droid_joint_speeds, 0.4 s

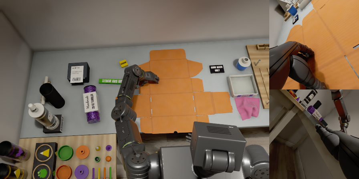R joints -35 30 -14 104 105 -36 -107, 233 -115 710, 24 44 -86, 40 77 50, 24, tips 47 87 62, 22 121 81, 4 127 89, -15 122 82, -33 101 75. L joints 55 16 -54 36 88 -65 -79, 606 131 793, 1 0 -100, -17 99 0, 81, tips 13 10 103, 17 -88 104, 4 -88 104, -11 -90 102, -24 -88 86. Torso joints 752. Base. Camera -39 188 2113, 42 3 -91, -4 -100 -5

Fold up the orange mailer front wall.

[0.01, 0.00, 0.00, 0.00, -0.01, 0.00, 0.01, 0.70, 0.000, 0.000, 0.000, 0.000, 0.000, 0.000, 0.000, 0.000, 0.000, 0.000, 0.000, 0.000, 0.000, 0.000, 0.000, 0.00, 0.00, 0.00, -0.01, 0.00, 0.00, 0.00, 0.00, 0.000, 0.000, 0.000, 0.000, 0.000, 0.000, -0.002, -0.010, 0.001, 0.000, 0.000, 0.000, 0.000, 0.000, 0.000, 0.000, 0.000, 0.000, 0.000]
